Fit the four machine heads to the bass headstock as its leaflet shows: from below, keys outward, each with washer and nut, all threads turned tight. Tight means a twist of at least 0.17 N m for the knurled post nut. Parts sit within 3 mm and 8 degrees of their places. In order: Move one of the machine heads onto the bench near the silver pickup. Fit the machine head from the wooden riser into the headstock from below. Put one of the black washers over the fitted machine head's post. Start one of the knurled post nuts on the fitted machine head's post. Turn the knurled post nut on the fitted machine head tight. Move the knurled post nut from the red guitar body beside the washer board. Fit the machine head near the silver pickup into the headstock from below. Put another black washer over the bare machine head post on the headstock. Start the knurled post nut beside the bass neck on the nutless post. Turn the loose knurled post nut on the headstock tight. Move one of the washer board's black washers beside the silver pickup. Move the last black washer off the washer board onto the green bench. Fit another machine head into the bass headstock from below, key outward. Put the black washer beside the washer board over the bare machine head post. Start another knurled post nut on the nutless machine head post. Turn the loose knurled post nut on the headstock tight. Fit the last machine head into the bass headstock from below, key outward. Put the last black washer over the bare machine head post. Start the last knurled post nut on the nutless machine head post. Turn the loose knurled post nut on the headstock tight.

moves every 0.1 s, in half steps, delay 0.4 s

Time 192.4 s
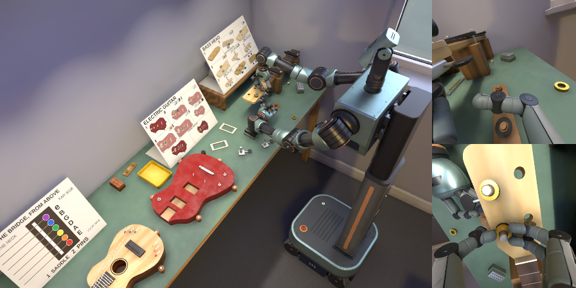C548 R545839656500600501446500584016t500481629i512514630m488514631e612791613 L564860643560519578572529437056t500472606i512398630m488400631e574821536

R501498496501614503500
R501498496499616502500
R501500496500616500500
R501500496500614500500
R501498496502614501500
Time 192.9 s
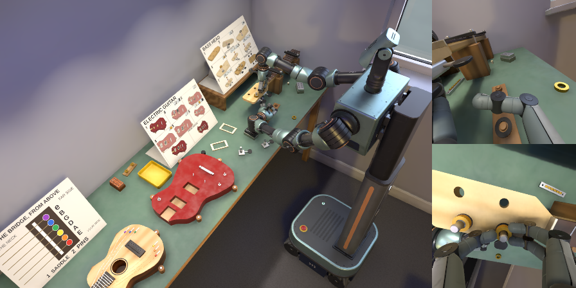C548 R546839656501600501545499589016t500481629i512514630m488514631e612791613 L564860643560519578573528437056t500472606i512398630m488400631e574821536

R501498496502614501500
R501498498502608501500
R501498498500568500500
R501498498500526500500
hold
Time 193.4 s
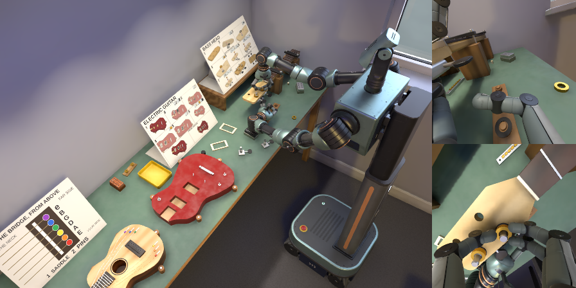C548 R546839656501600500600499505016t500481629i512514630m488514631e612791613 L564860643560519578573528437056t500472606i512398630m488400631e573821536

hold
Ri500497499
R501496498501492503500t500501500i500499500m500499500
R501498498499452502500t500499500i500501500m500501500
R503498499500410500500t500498500i500502500m500502500
R503498499500390500500t500496500i500503500m500504500
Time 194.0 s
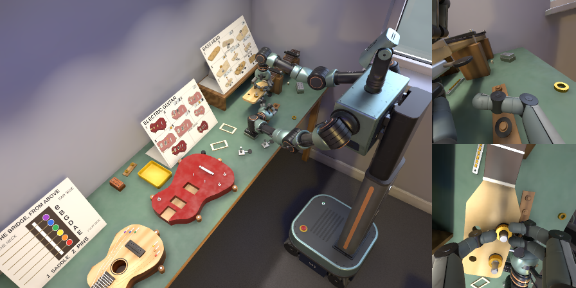C548 R546839656501600500594499465016t500481629i512515630m488514631e612790613 L564860643560519578573528437056t500472606i512398630m488400631e573821536

R503498497500388500500t500495500i500504500m500504500
R503496497500386500500t500497500m500504500
R503496497500386500500t500501500i500503500m500504500
R503496497500386500500
R503496497500386500500
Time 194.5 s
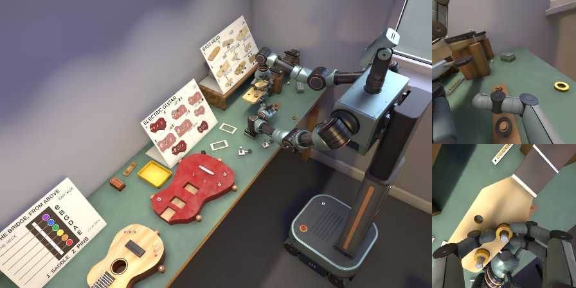C548 R545839656501600500598499517021t500479629i512517631m488516631e612791613 L564860643560519578572528437056t500472606i512398630m488400631e574821536

R503498497500386500500
R503498497500386500500
R503496497500384500500
R503496497500386500500
R503498497500386500500
